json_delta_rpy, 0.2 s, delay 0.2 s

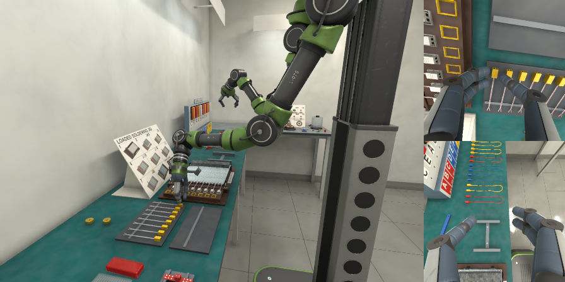R 446 -562 370, -1 -63 -78, -100 -7 7, 62, tips 0 -40 146, 12 39 146, -12 39 147. L 547 138 48, 0 0 -100, -3 100 0, 15, tips 0 17 145, 12 -16 147, -12 -16 146. Base. Camera 258 905 481, 20 -95 -24, -98 -20 0

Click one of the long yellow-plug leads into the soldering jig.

{"left": {"position": {"x": 0.9, "y": -0.4, "z": -6.9}}}
